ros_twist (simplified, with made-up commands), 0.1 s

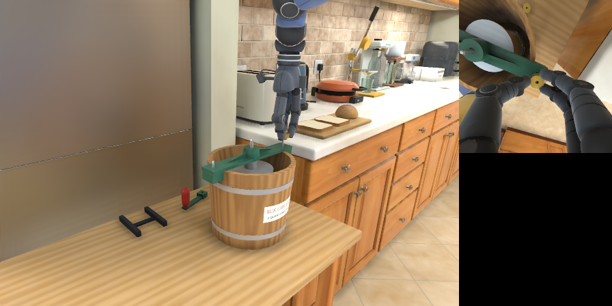R 474 -849 262, -1 1 -100, -10 -100 -1, 14, tips 0 -19 177, 15 17 178, -15 18 178. Base. Camera 290 38 513, 34 -88 -34, -93 -37 2

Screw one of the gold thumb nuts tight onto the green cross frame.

twist: {linear: {x: 0.006, y: -0.005, z: -0.016}, angular: {x: 0.00, y: 0.00, z: 0.00}}
gripper: {position: 0.000}
thumb: {thumb_x: 0.000, thumb_y: 0.000, thumb_z: 0.000}
index: {index_x: 0.000, index_y: 0.000, index_z: 0.000}
middle: {middle_x: 0.000, middle_y: 0.000, middle_z: 0.000}
cmd_vel: {linear: {x: 0.000, y: 0.000}, angular: {z: 0.00}}
